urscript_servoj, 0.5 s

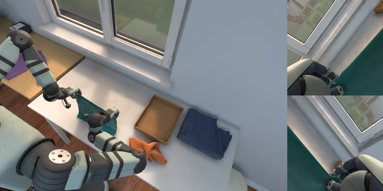R joints 49 41 84 130 -71 88 -158, 436 -119 186, 17 0 -99, 99 1 17, 0, tips 14 39 102, 18 50 105, 3 49 105, -11 44 102. L joints 113 9 37 132 61 54 30, 433 138 186, 17 2 -98, -98 -1 -17, 1, tips 15 -37 102, 18 -51 106, 2 -49 105, -10 -43 102. Torso joints 841. Base. Camera 86 -462 1028, 55 25 -80, 50 -86 7
servoj([0.8486, 0.7088, 1.4711, 2.2764, -1.2465, 1.5324, -2.7492]) # right
rq_move(255) # right
set_thumb([0.014, 0.039, 0.102]) # right
set_index([0.018, 0.050, 0.105]) # right
set_middle([0.003, 0.049, 0.105]) # right
set_ring([-0.011, 0.044, 0.102]) # right
servoj([1.9731, 0.1595, 0.6421, 2.3095, 1.0644, 0.9435, 0.5317]) # left
rq_move(252) # left
set_thumb([0.015, -0.037, 0.102]) # left
set_index([0.018, -0.051, 0.106]) # left
set_middle([0.002, -0.049, 0.105]) # left
set_ring([-0.010, -0.043, 0.102]) # left
set_torso([0.841])
set_base([0.000, 0.000, 0.0000])

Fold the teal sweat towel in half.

servoj([0.2688, 0.4545, 2.2875, 2.1179, -0.7986, 1.3617, -3.0113]) # right
set_thumb([0.019, 0.071, 0.078]) # right
set_index([0.016, 0.024, 0.092]) # right
set_middle([0.004, 0.036, 0.098]) # right
servoj([1.9371, 0.2518, 0.6073, 2.1458, 0.7973, 0.9109, 0.1717]) # left
rq_move(254) # left
set_thumb([0.020, -0.072, 0.077]) # left
set_index([0.016, -0.022, 0.091]) # left
set_middle([0.004, -0.036, 0.099]) # left
set_base([0.000, 0.000, -0.0002])
